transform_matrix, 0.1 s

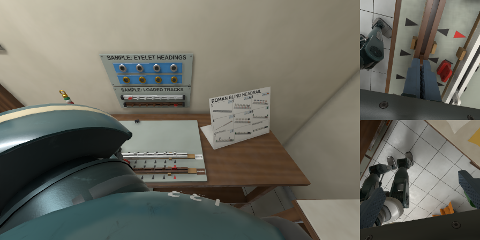R 267 -329 491, 0 0 -100, 0 -100 0, 110. L 106 440 67, 2 0 -100, 75 66 1, 3. Base. Head 40 43. Camera 93 53 614, 56 47 -68, 64 -77 0
right matrix: 1.000 0.000 -0.002 0.267 0.000 -1.000 -0.005 -0.329 -0.002 0.005 -1.000 0.491; gripper: 0.110
left matrix: -0.658 0.753 0.017 0.106 0.753 0.658 0.001 0.440 -0.011 0.014 -1.000 0.067; gripper: 0.003
base: 0.000 0.000 0.000
head: 0.697 0.749

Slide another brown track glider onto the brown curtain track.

left matrix: -0.658 0.753 0.018 0.109 0.753 0.658 -0.001 0.437 -0.013 0.013 -1.000 0.067; gripper: 0.000
head: 0.695 0.748
